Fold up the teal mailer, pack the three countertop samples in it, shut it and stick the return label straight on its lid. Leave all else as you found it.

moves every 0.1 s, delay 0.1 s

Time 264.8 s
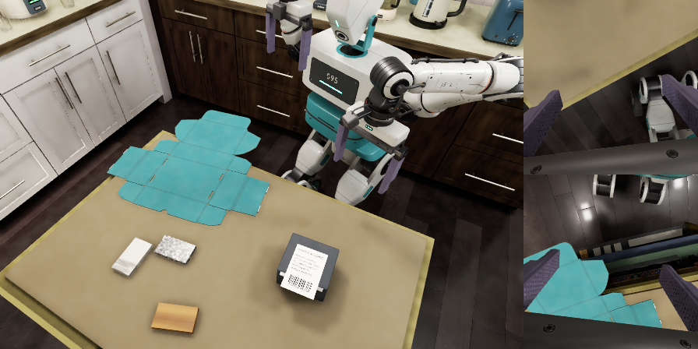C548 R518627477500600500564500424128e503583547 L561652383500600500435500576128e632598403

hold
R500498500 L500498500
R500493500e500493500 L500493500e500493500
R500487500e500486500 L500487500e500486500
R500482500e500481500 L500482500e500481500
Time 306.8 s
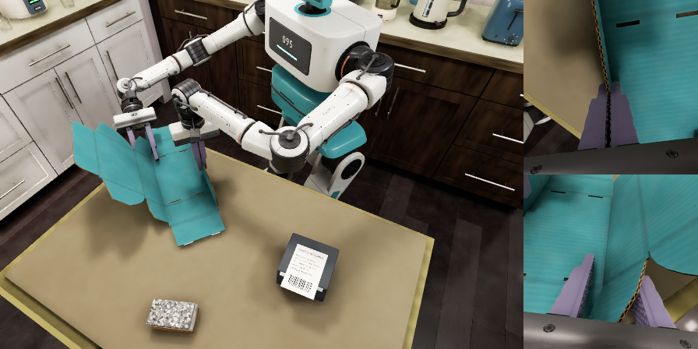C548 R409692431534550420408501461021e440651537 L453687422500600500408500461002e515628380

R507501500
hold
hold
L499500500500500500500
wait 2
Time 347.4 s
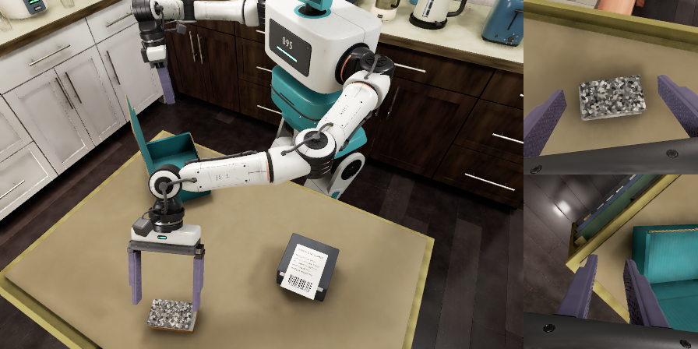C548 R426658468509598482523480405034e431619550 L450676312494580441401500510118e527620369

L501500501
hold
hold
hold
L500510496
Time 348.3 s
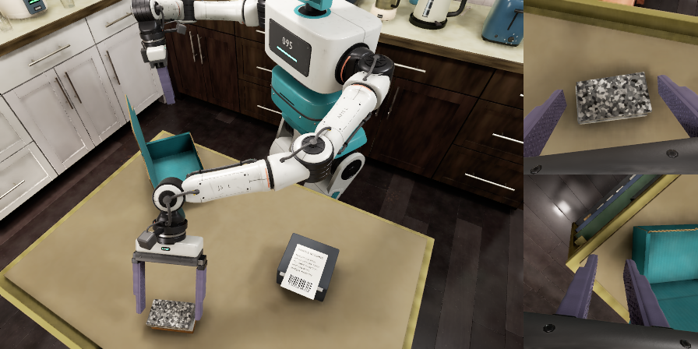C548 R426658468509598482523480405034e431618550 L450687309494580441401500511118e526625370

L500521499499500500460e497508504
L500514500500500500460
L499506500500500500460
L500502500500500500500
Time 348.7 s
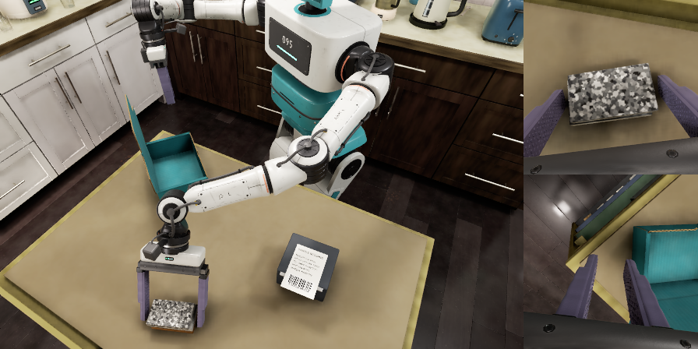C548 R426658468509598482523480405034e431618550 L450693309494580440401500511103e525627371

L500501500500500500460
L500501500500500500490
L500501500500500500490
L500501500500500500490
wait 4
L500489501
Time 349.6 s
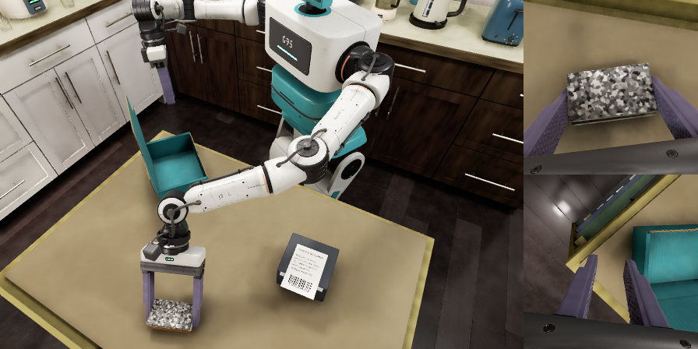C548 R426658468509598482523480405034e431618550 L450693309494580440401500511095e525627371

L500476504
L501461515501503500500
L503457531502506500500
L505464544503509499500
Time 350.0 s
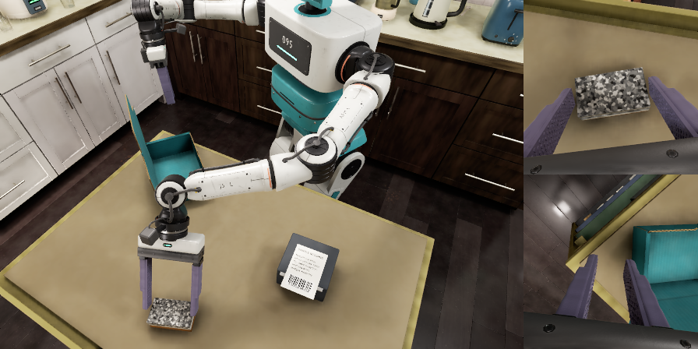C548 R426658469509598482523480405034e431618550 L450679316490581442401500516095e531621366

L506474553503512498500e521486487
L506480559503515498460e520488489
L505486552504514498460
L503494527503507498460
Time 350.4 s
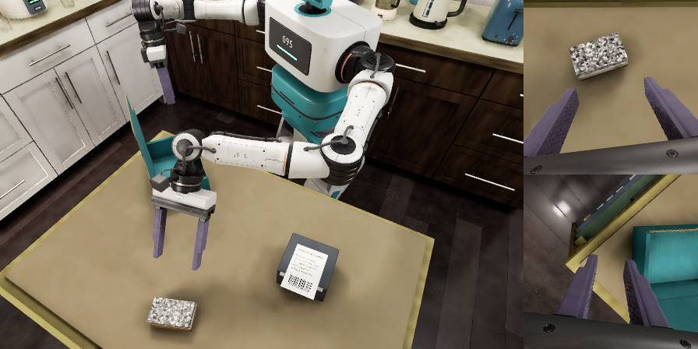C548 R426658469509598482523480405034e431618550 L453669339481583448406500535072e540617361

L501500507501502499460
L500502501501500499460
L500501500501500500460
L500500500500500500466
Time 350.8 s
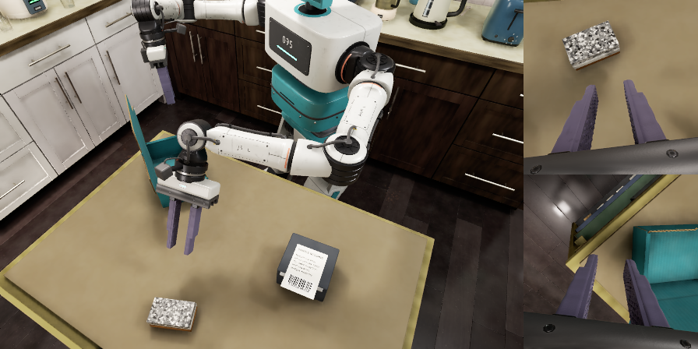C548 R426658468509598482523480405034e431618550 L453669340480584449407501537013e540617361

hold
L500500500500500500540
L499500492500498500540
L498500481499496500540
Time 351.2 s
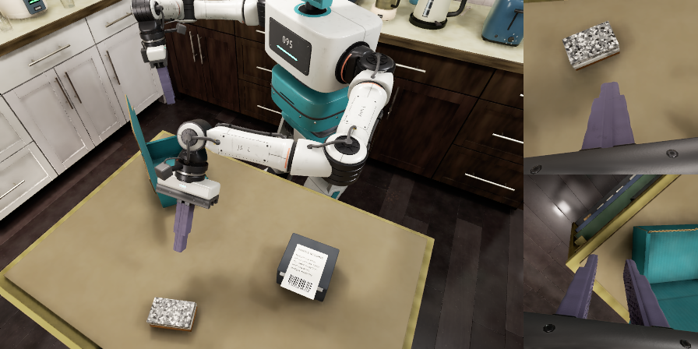C548 R426658468509598482523480405034e431618550 L453669339481584448406501535000e540617361

L497501467498492501540
L496503455497487501540
L496504450497486501540
L495506453496487501540
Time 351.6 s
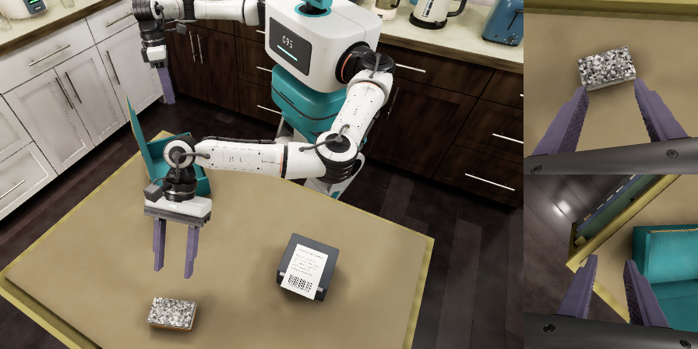C548 R426658468509598482523480405034e431618550 L451670321490582443402501519079e533617365

L497510465497491502539
L498516481498496501500
L499514491
hold
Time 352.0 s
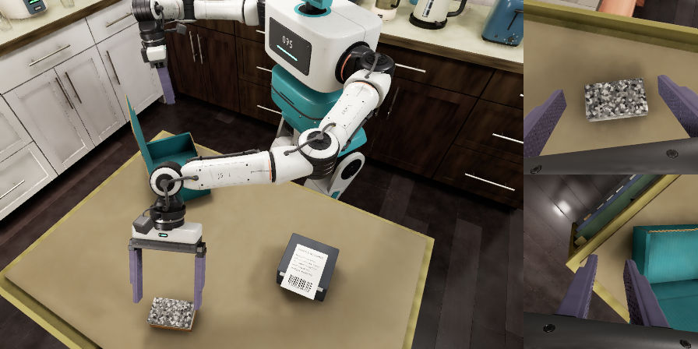C548 R426658468509598482523480405034e431618550 L450675311494580441401501511118e528619368

hold
hold
hold
L500500500
L500502500
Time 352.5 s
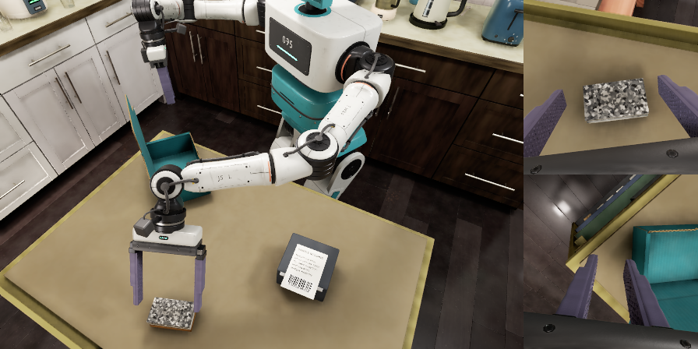C548 R426658468509598482523480405034e431618550 L450676311494580440401500511118e528620368

L499511498
L499521497
L499527497500501500500e497510503
L499528497e498508503
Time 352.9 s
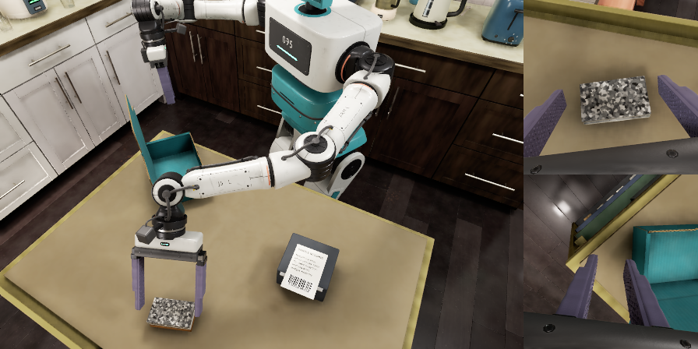C548 R426658468509598482523480405034e431618550 L450684310493580440401500512118e527624369

L499525498
L499520500500500500460
L500512500500500501460
L500507500500500501460
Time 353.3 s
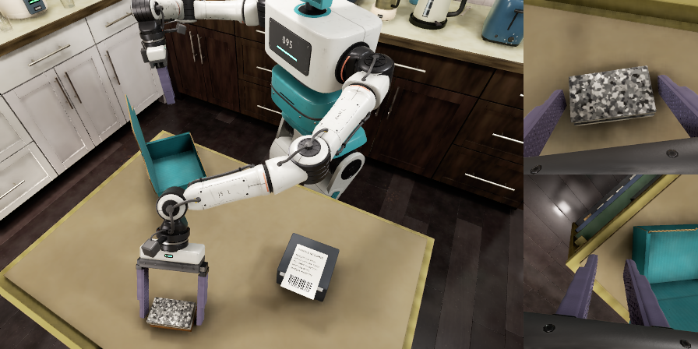C548 R426658468509598482523480405034e431618550 L450692310493580440401500512118e526626371

L500503500500500500500
L500500500500500499460
L500499500500500500490
L500500500500500500490
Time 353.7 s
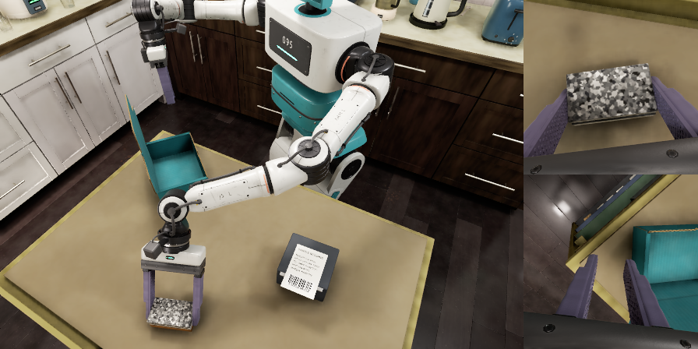C548 R426658468509598482523480405034e431618550 L450693309493580440401500512095e526627371

L500500500500500500490
hold
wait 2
L500488501
L500475504
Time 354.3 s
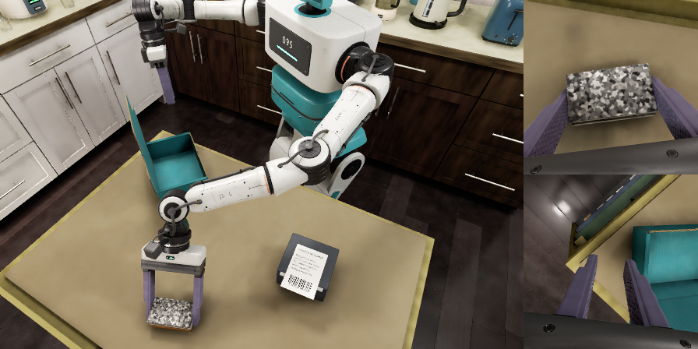C548 R426658468509598482523480405034e431618550 L450693310493580440401500512095e526627371

L501462515500503500500
L503457530501506499500
L504462544502509499500
L505470554503512499500e521484487
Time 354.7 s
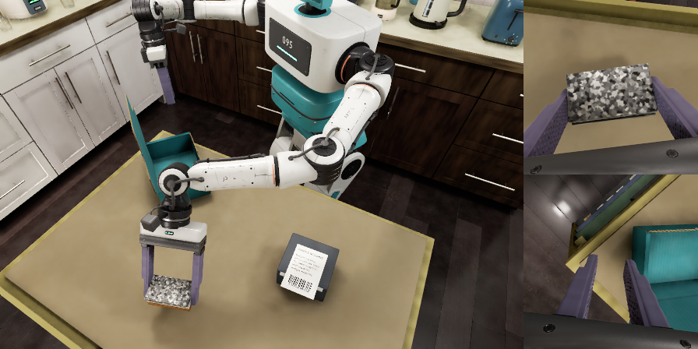C548 R426658468509598482523480405034e431618550 L451676322488581442402500520095e534620365

L506477559504515498500
L506481561504516498500
L504484562503518499500
L502486562503519499500
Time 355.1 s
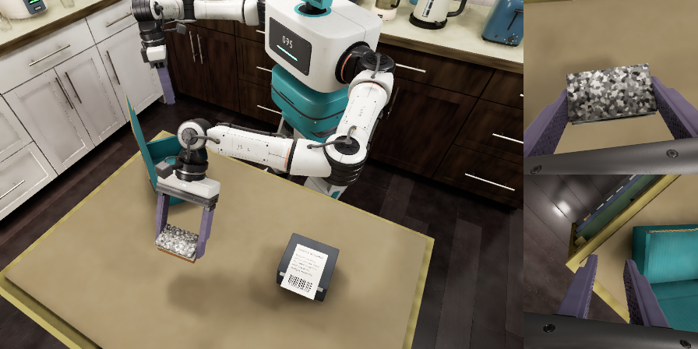C548 R426658468509598482523480405034e431618550 L453668344478583449408501540095e540617361

L497488562502520499500e499494500
L492489563501521500500e493494503
L487491563501521501500e488496505
L484494562500520502500
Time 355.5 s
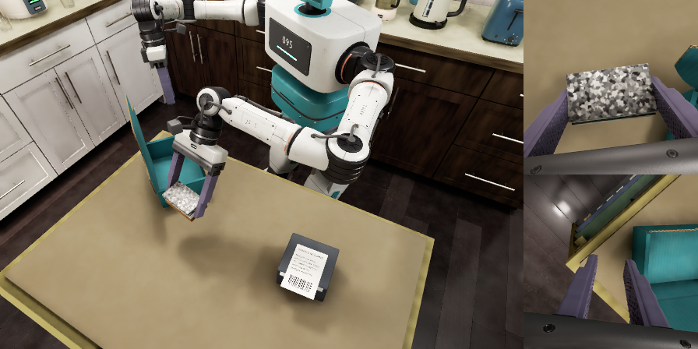C548 R426657468509598482523480405034e431618550 L451663371465584460425500566095e540615361

L479496560499519502500
L475497558499518503500
L473500557498516503500e470499518
L472502555498514503500
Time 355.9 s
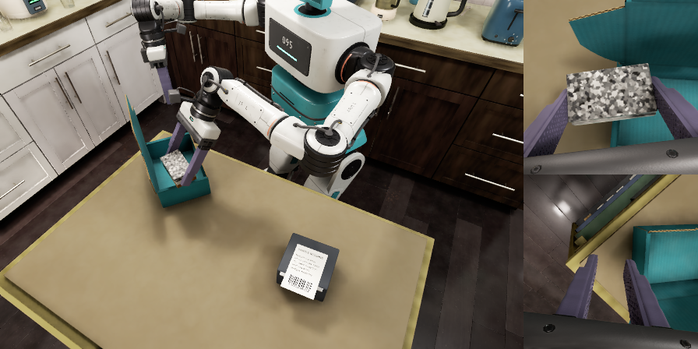C548 R426658468509598482523480405034e431619550 L440662400451582471448500586095e527615368

L473505551498512503500
L478511543499509502500
L488518526
L496522510500501501500
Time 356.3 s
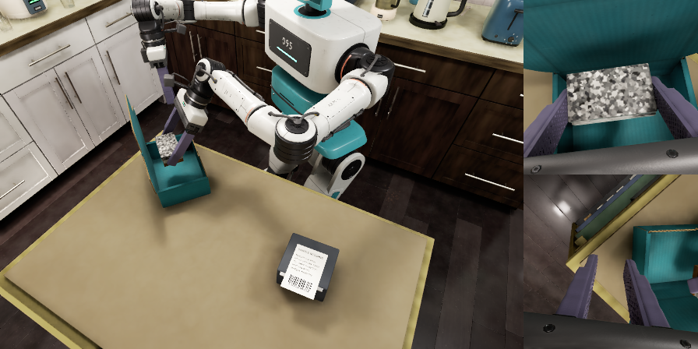C548 R426658469509598482523480405034e431619550 L430668418445580476460500592095e516618377

L500514501
hold
L500499499
hold
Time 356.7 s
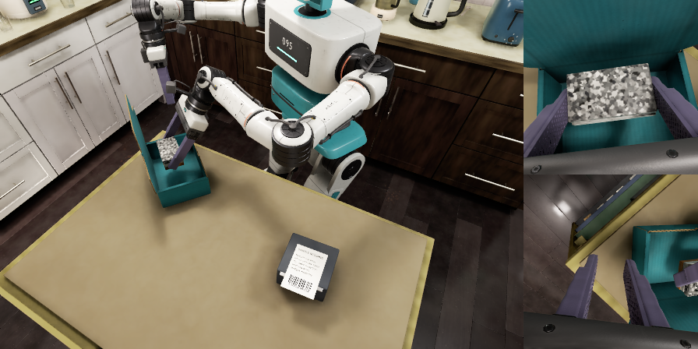C548 R426658468509598482523480405034e431619550 L430671419445580476460500592095e516621378

hold
L501499500
L501500500
L501511500
L500525501
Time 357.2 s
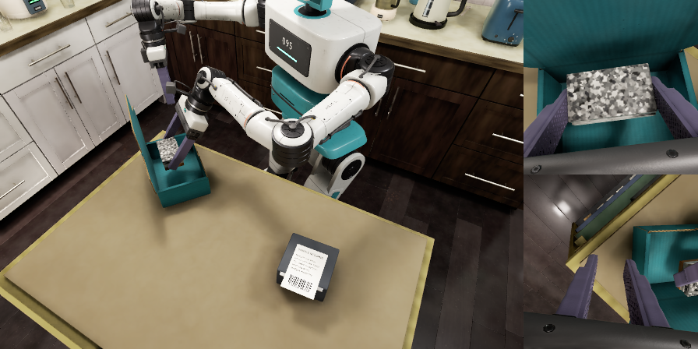C548 R426658468509598482523480405034e431619550 L430672418445580476460500592095e516621378

L500534501
L500535501
L501530501
L501523501500501500512e501510502
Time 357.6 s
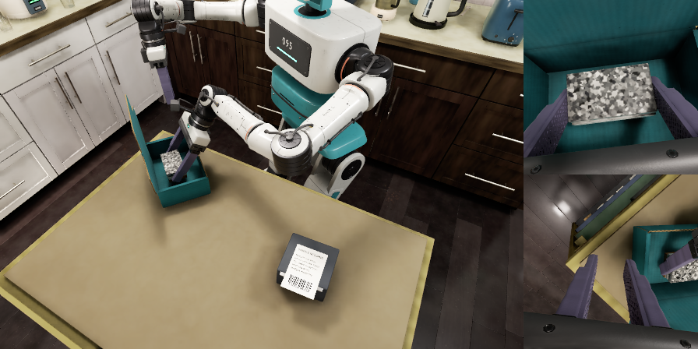C548 R426658468509598482523480405034e431619550 L430689419445580476460500592095e517630379

L500513500e500503501
L500506500500500500500
L501502501
hold
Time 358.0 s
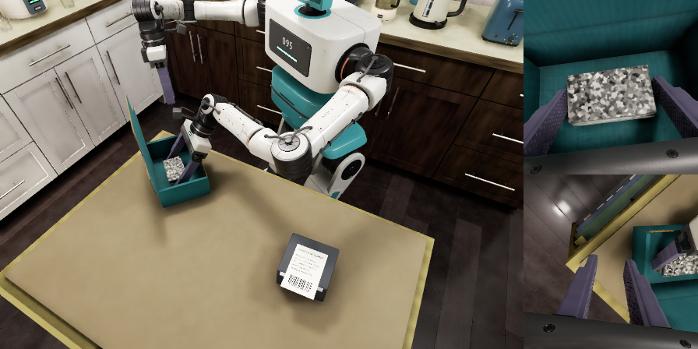C548 R426658468509598482523480405034e431619550 L430692419445580476460500592107e517631379

hold
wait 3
R493495497499510499514 L500486500
R486490494497521498500 L501469500
R484487494496527498500 L502454499500502499500
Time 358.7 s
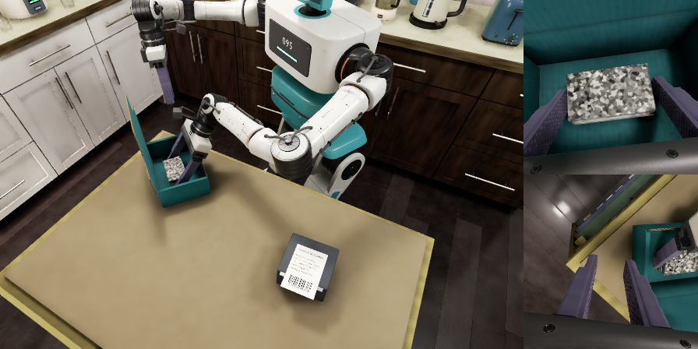C548 R424656467508598480512479403035e431618550 L430688419445580476461500592107e517629378

R485488495495529497500 L502444497499506498500e502466492
R486490494494530496500 L503440490497515495500
R487491494494531495500 L506442481495525493460
R488490494494530494500 L508450471494531493460
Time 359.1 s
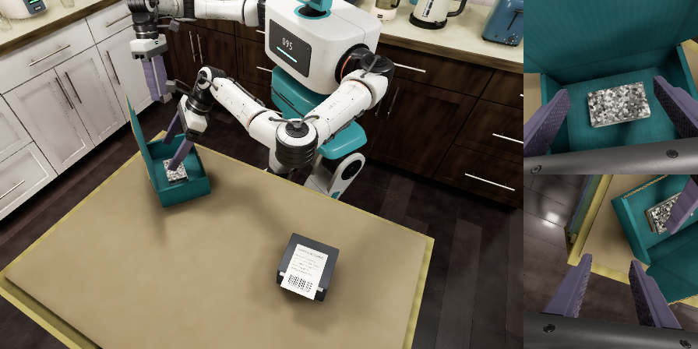C548 R418652465503596471474473407048e432618552 L431667417445581481471503596107e519617375

R488491494493530494500 L508459464494534494460
R487492495492530493500 L508467460495535495500
R487492494492529492500 L509473457495535497500
R486493493492529491500 L511481453494536500460
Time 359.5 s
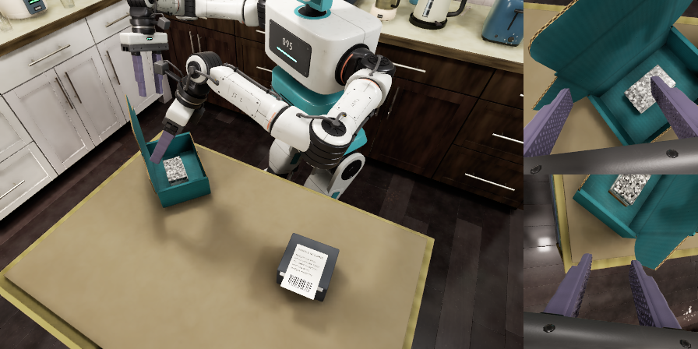C548 R412648463496592460429469436048e432618555 L435647400449586504528512595079e536609364

R486495492491529491500 L512489449495535502480
R485498489491527491500 L509500448496531503500
R486502488492524491500 L504510454496526503500
R490511488494517493500 L497520474497517502500
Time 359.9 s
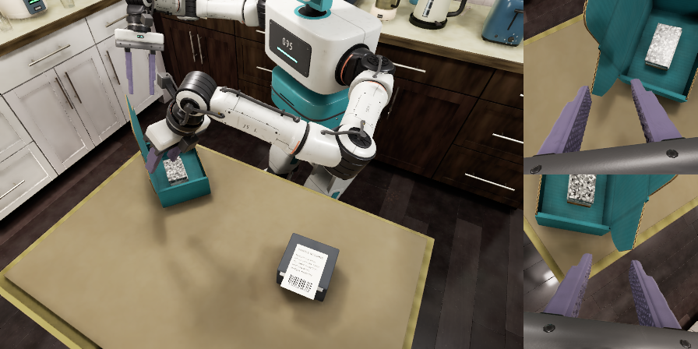C548 R406646458489587452406475475048e433620556 L440643378453585523569519570048e542613361

R496516489496509496500 L491522496498508502500e495508501
R499512493 L492514504e497503501
hold
L500501500
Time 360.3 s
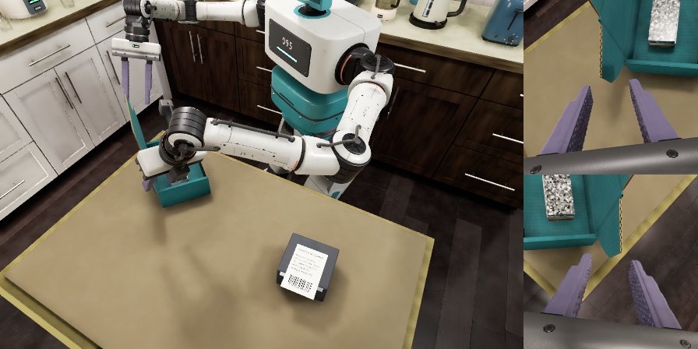C548 R404651455488585449403479488048e433622555 L437650375454585527576521561048e540615361

hold
R499502500 L499502501500500499500
R498511495501498499500 L494512504501503497500
R497521489502495497480 L488522507501506495480
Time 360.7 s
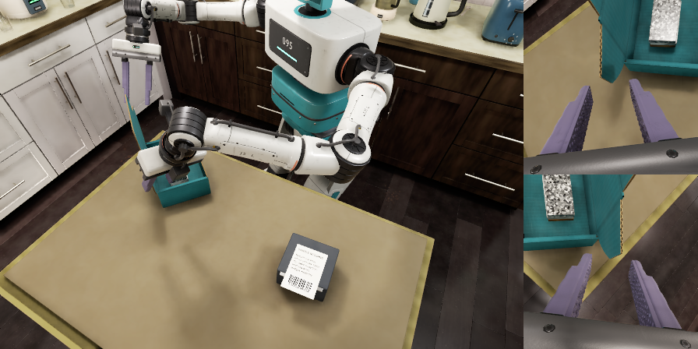C548 R404651455488585449403479488048e433622555 L437651375455585527576521562048e540615361

R497525487503493495500 L487526508501508494500
R499521489504492494460 L491522508501509493460
R505514494504492495460 L499514508501508494460
R508507499502494496460 L505507506501506495462
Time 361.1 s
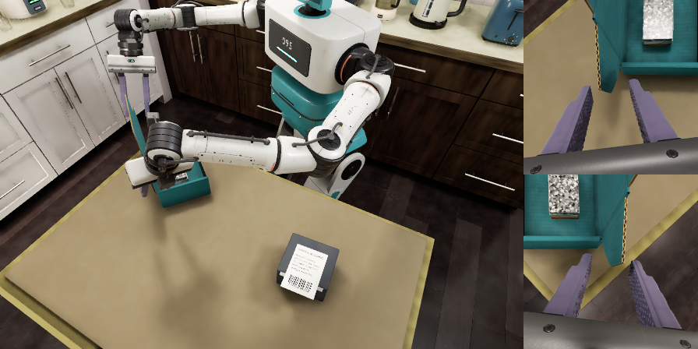C548 R403661449500588453404488476042e431625546 L432661379468588534585511551027e526616369

R506502501501497498469 L505502503
L502500501
hold
hold
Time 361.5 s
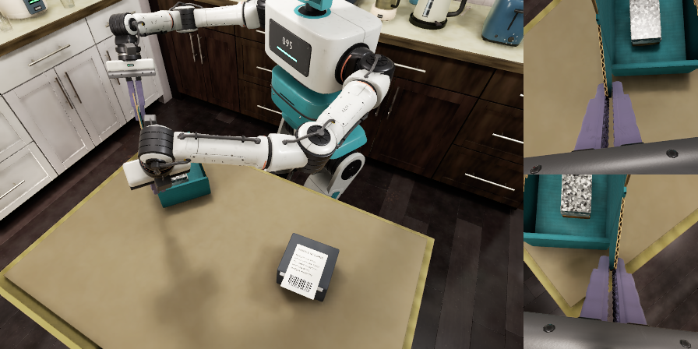C548 R405662450505589455404491472006e431625546 L434662380472589536587508548006e526616369

R499500500500500500500 L500500500500500500500
hold
hold
hold
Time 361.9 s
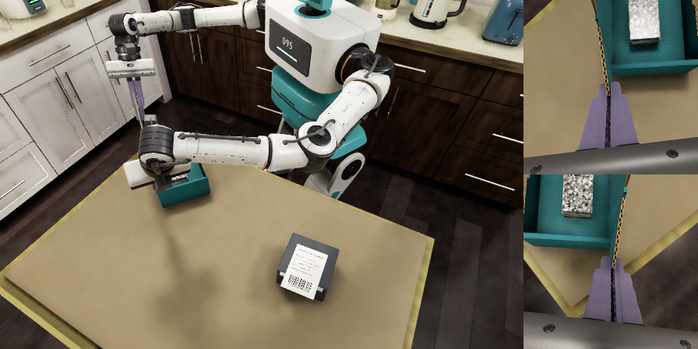C548 R405662449505589455405491471002e431625545 L434662380472589536587508548002e525616369

hold
hold
R498500500
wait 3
R504501501499510500500 L503500502500490501500
R509501501498521500500 L507501505501480501500
